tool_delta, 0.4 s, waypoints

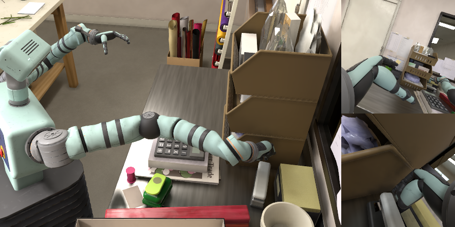R 315 864 830, 35 92 18, 82 -40 42, 0, tips 18 37 67, 15 40 105, 5 36 63. L -221 696 1299, 50 25 -83, -85 31 -42, 81, tips 13 10 103, 18 -89 104, 3 -89 105. Camera 951, 0 63 78, 100 0 0

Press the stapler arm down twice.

R502485537500500500500t500500500i500500500m500500500 L500501498500500500500
